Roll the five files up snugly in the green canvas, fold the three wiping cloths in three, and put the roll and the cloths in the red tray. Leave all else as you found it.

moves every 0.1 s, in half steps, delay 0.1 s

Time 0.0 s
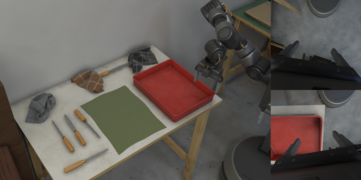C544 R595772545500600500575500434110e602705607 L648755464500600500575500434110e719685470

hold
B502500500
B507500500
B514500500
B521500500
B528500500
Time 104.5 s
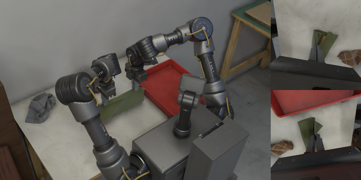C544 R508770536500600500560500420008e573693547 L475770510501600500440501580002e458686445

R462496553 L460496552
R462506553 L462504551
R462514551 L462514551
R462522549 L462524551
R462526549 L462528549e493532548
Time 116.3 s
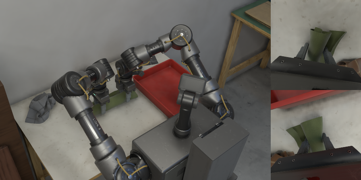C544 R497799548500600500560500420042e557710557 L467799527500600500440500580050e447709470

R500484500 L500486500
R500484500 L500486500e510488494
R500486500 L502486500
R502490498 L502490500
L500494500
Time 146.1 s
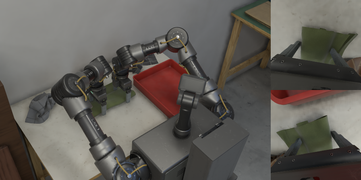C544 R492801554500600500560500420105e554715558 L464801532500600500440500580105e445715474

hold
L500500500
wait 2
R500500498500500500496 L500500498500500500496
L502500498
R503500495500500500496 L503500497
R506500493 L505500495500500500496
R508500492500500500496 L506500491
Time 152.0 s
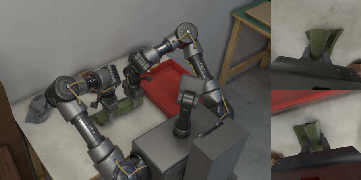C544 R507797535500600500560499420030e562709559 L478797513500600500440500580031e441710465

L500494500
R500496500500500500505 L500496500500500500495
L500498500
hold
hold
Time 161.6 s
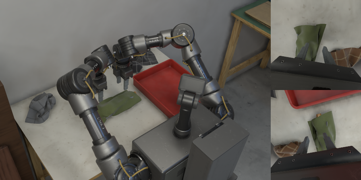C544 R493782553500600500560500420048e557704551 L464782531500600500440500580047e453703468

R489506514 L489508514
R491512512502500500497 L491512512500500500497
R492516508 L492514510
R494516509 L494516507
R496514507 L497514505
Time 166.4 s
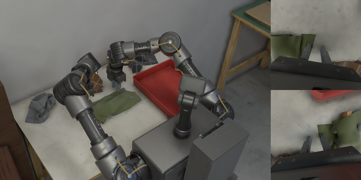C544 R485801567500600500560500420032e547719556 L448801539500600500440500580033e446717476

R494502509 L492502508
R497500505 L497498505
R500494500 L500494500
R506490493e507484495 L506490493
R509486488 L509486488
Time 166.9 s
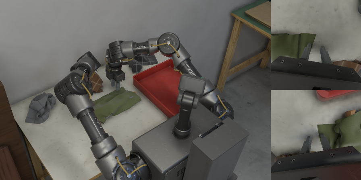C544 R484801568500600500560500420032e546719555 L447801540500600500440500580032e448717477

R512488482 L512488482
R515492481 L515494481
R515498481 L515498481
R514500483 L514498483
R512502484 L511500486
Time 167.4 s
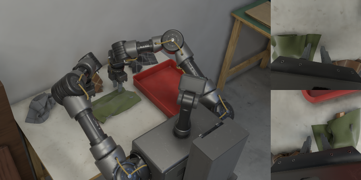C544 R487799564500600500560500420032e549716555 L450799536500600501440500580032e446715473

R508502490 L508504490
hold
L500502498
hold
hold
R501504496500500500503 L503504497500500500496
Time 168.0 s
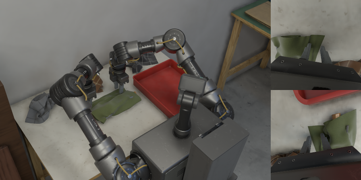C544 R489799562500600500560500420032e551715556 L451799534500600500440500580032e444714472

R503510497 L503510497
R503512497 L503512497
R500512500500500500495 L500512498
R500508500
R500504500500500500494
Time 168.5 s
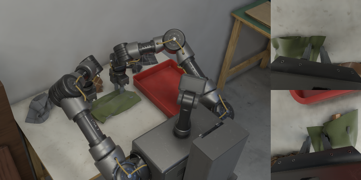C544 R489801562500600500560500420031e551716557 L452801533500600501440500580028e443715472

R500504500500500500494 L500504500500500500494
hold
hold
hold
R500504502500502500495 L500504502498500500495
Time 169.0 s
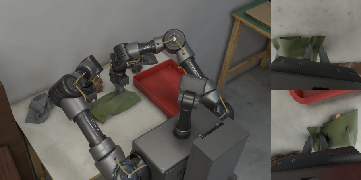C544 R489801561500600500560500420024e551716557 L452801533500600501440499580023e443715472

Le508496502
hold
hold
hold
R500504500500500500494 L500504500500500500496
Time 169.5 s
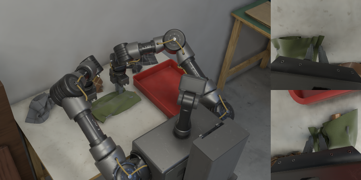C544 R489801561500600500560500420020e551717557 L452801533500600500440500580018e444715472

hold
hold
hold
R500504502498500500496 L500504500500500500496
hold
hold
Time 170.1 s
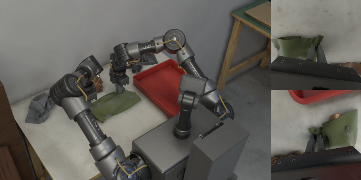C544 R489801561500600500560500420010e551717557 L452801533500600500440500580010e444715472

hold
R500504500500500500497 L498504502500500500497
hold
hold
hold
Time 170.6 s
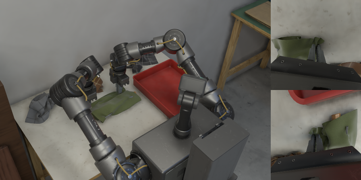C544 R489801561500600500560500420005e551717558 L452801533500600501440499580006e444715472

R500504502500500498495
L500504500500500500490
R500504502500500500500
hold
hold
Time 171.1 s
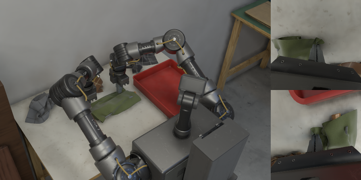C544 R489801561500600500560500420002e551717557 L452801533500600501440499580002e444715472

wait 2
R500494500 L500494500
R500484500 L500484500
R500468498 L500468498
R503456495 L503456497
R504450493 L505450495
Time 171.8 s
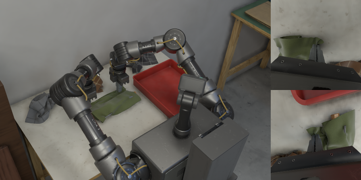C544 R489798561500600500560500420002e552715556 L452798533500600500440500580002e445713471

R506452493 L506452493
R506454493 L506452491
R508454492 L506454491
R508452490 L508454490
R509454488 L509456488
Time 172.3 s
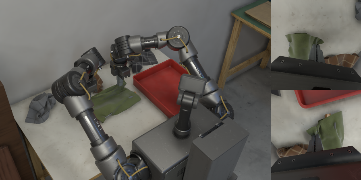C544 R491786560500600500560500420002e554708552 L453786531500600501440499580002e448706468

R512456484e513468476 L512456484
R512458482 L514458483
R515460479e518466475 L517458479
R517460477e522464474 L517460477
R520462476e524466477 L518464473
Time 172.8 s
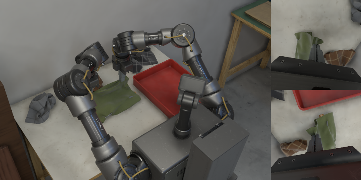C544 R493775555500600500560500420002e558701547 L456775528500600501440499580002e452700463

R521466472 L519466471
R523470470 L521468472e512474472
R523472468 L523470470e518470467
R525474469 L526474467e518470465
R526476467 L526476465e512476466
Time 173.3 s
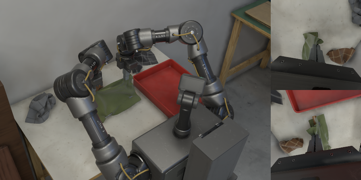C544 R499766549500600500560500420002e564694543 L461766521500600501440499580002e454693456

R526478465 L526480465e503482468
R526480465 L526482465
R527484463 L526484465
R526486465 L526486465
R523490470 L521490470
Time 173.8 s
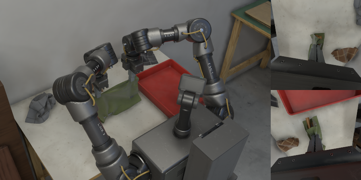C544 R505761540500600500560500420002e571690541 L468761512500600501440499580002e455689447

R515494479 L515494479
R508498490 L508496490
hold
hold
hold
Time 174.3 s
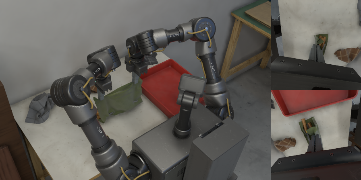C544 R509760535500600500560500420002e574689542 L471760507500600501440499580002e454688443

hold
hold
hold
hold
hold
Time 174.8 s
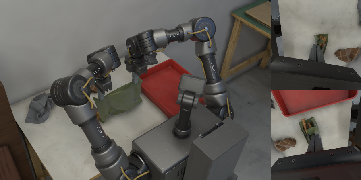C544 R509760535500600500560500420002e574689542 L471760507500600500440500580002e454688443

R498500502 L498500502 B499500500
R495500505 L495500505 B497500500
R492500508 L492500508 B494500500
R489500512 L491500512 B491500500
R488498516 L488498518 B489500500
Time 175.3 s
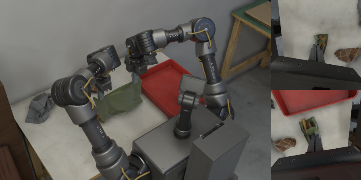C544 R509760535500600500560500420002e574689540 L471760507500600500440500580002e455688443

R485498521 L485498521 B488500500
R482500525 L483500523 B486500500
R480502524 L480500524 B485500500
R481500522 L481500522 B485500500
R483498523 L481500522 B485500500
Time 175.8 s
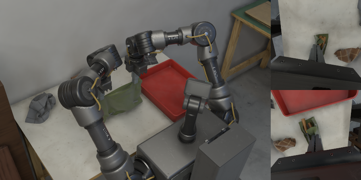C544 R509760535500600499560500420002e574690534 L471760507500600500440500580002e461689442

R482500525 L482500525 B485500500
R483500523 L483500523 B486500500
R485500519 L485498519 B488500500
R488500516 L488500516 B490500500
R491500512 L491500512 B493500500
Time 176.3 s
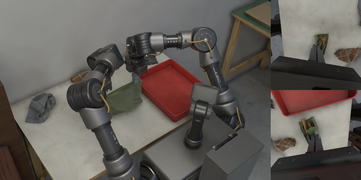C544 R509760535500600500560500420002e574691527 L471760507500600500440500580002e468690441

R494500509 B496500500
R497500503 L497500503
hold
hold
hold
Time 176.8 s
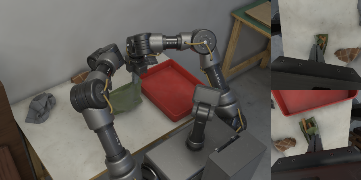C544 R509760535500600500560500420002e573692524 L471760507500600500440500580002e470690441

hold
R506500491 L506500491
R514500483e520490500 L514500483
R523502470e531486501 L523502468
R529504461e536488506 L530504459
R532508456e534494514 L530508456
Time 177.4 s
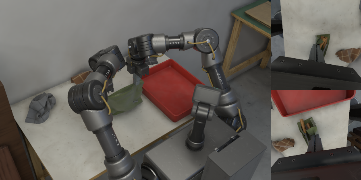C544 R511760532500600500560500420002e577690525 L474760504500600500440499580002e468690438

R532512458e531498517 L530512458
R532516460 L532516460
R530520459 L532520460
R527524461 L529524463
R527528463 L527528463
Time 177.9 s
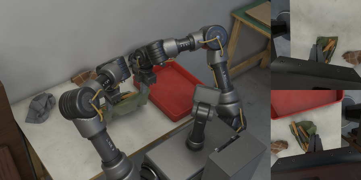C544 R519763522500600500560501420002e584690529 L482763493499600501440499580002e462690431

R526532467 L526532467
R526534467 L524534466
R523536468 L523536468
R521536470 L523538470
R521540470e499512514 L523540472e485512501
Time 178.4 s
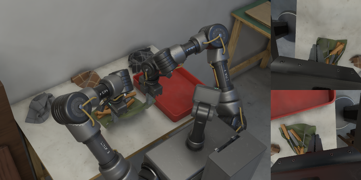C544 R525772513500600500560500420002e586693534 L488772485500600501440499580002e456693429

R520542474e495512513 L520542474e487510503
R520544476e491514514 L518544475
R518544475 L517546477
R515548479 L515548479
R515548481 L515548481
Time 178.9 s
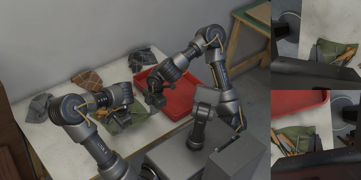C544 R530783506500600500560500420002e584696538 L493783478500600501440499580002e453697431

R514548483 L514548483
R512548482 L514548485
R509550486 L509550488
R508550490 L508548490
R506540493 L506540493e499516524
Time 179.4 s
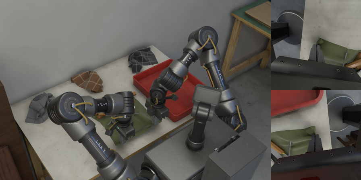C544 R534795502500600500560500420002e578702541 L496795474500600501440499580002e450702437

R503528497500500500514 L503528497500500500514
R503514497500500500507 L503516495500500500507
R505510495500500500513 L504506493500500500513
R505504495 L503506495
R506504493500500500514e501494494 L504506493500500500512
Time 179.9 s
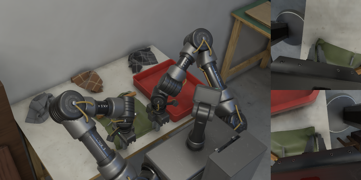C544 R535801500500600500560500420008e574705542 L498801473500600501440499580011e450704441

R506504493 L506506493
R506504493498500500508 L504506493498500500507
R506504493498500498500 L506504491
R505502495 L504504493
R505492495 L504494493
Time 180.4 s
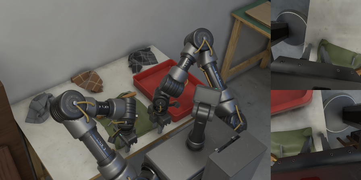C544 R536801498499600500560501420031e574704541 L499801471499600501440499580030e451704441

R502478498 L501482496
R497460503 L497464503
R492450510500500500504 L494450509500500500505
R488448518 L489448514
R483450523 L485450521500500500503
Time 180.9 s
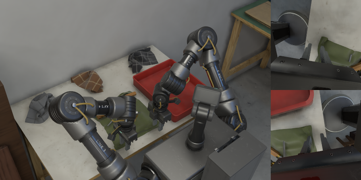C544 R536794499500600500560500420030e578701540 L499795471500600501440499580030e451701436

R481454529 L480456526e505484477
R480460534 L477460530e506484481
R483464539 L473464531e505490487
R484466546 L468466532500500500500e502492490
R487472548 L464472533e503494495
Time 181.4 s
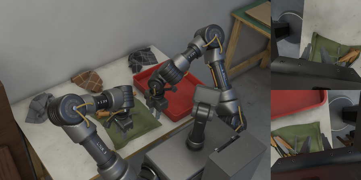C544 R531783506500600500560500420034e585697539 L493784477500600501440499580033e452697431

R489478551500500500504 L462476532500500500503
R490482553 L462480534
R490486553e515496499 L462482532
R492490545 L467488527
R495494532 L477494519
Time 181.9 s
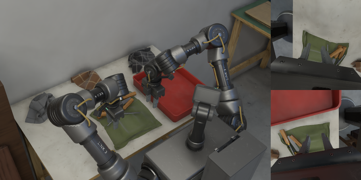C544 R528777519500600499560499420038e589696540 L484778486501600500440500580036e453696430

R498498516 L488498510
hold
R500500500502500500503
hold
R500500498500500500497
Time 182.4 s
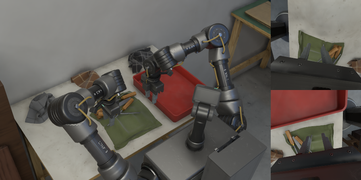C544 R528777524500600500560500420039e589696540 L481777488500600500440500580036e453697431

hold
R500500500
hold
hold
R493500513500500502500 L504500511499508504500
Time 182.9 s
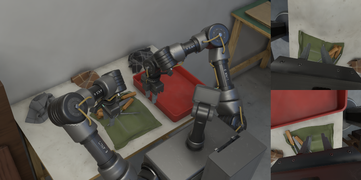C544 R528777524500600500560500420036e589696540 L481777488500600500440500580036e453697431

R486502528499502504497 L509502525497518505503
R477506546497502503507 L514506540496526509500
R473510557497502505500 L515510551495532511496
R468514562497502505500 L514514554495534511500
R468518562497504505500 L512516556495532511492
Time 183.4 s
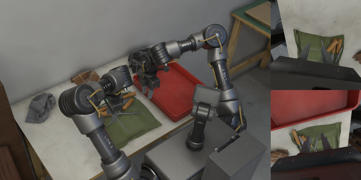C544 R523778533497600498559500419033e588699542 L483778497493600498457499590034e460695440

R468522560 L509520553496528509500
R467526556499502504503e477520511 L507524553498522508500
R467530554e475520511 L503526550499516506500
R470532551500502502494e473524510 L500526547499512504500
R473534545e473526510 L497526542
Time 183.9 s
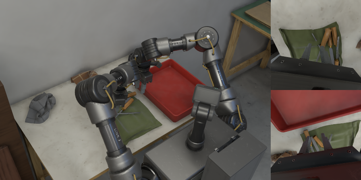C544 R514784548494600496557500418036e583704546 L485784510486599497476500597031e472698454

R477534538 L496526536
R482528527 L496524526
R487524520 L496518518
L498510510
R497504503
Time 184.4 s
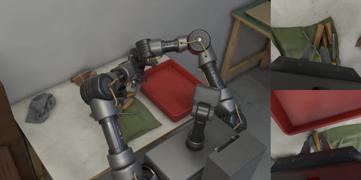C544 R510792556494600495557500418030e576710548 L484790518485599497478500598031e475703461

hold
hold
hold
R500506500 L500504500
R500512498 L498510500
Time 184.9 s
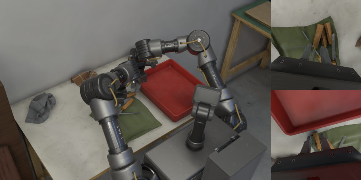C544 R509792556494600496557500418030e576711548 L484790518485599497478500598031e475703462

R498520498 L498518500e499504504
R498526498 L496522499500500500503
R498528498 L496522499
R498526498 L496520499
R498520500 L498516500
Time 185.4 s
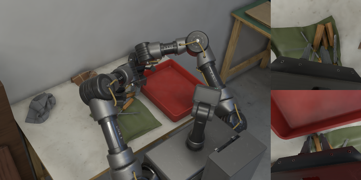C544 R509798556494600496557500418030e575714550 L483795518485599497478500598034e474704463

R498516500 L498512500500500500495
R500508500
L500502498
hold
R500500500500500500482 L500500500500500500483
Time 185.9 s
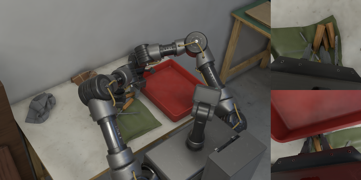C544 R509801556494600496557500418030e575716552 L483797518485599497478500598029e473706464

R500500500 L500500500
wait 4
R500500500500500500490
hold
hold
R500498500 L500494500500500498500
R500494500 L500486500501500494500
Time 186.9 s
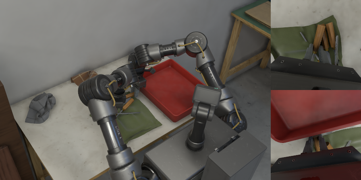C544 R509801556494600496557500418020e575716552 L483797518485599497478500597021e472706464

R500488498 L498474498502498492500
R500482498 L497468497502494490500
R503476497 L495462497504492491500
R504470493503498497500 L494462499504490491500
R511470480506498493500 L492458498502484492500
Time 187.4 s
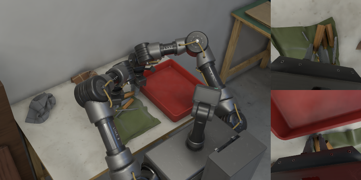C544 R509797555494600496557500418019e575714551 L483791517492600499475499597021e469704459

R517476469508498490500e492468470 L489458502502480492500
R520486464e502476480 L488464506501478494500
R520494464 L488476510501474496500
R521500462 L486488515500470498500
R519500459 L485496523500464498500
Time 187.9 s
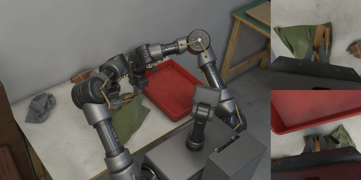C544 R513793548499600500558501418019e576708546 L480782518498600499458500591021e468702456

R517498459 L484500527500462500500
R518498457 L484502527502464500500
R520500457 L490506524502476500500
R518500457 L496512520
R516502456 L501522515500496502500
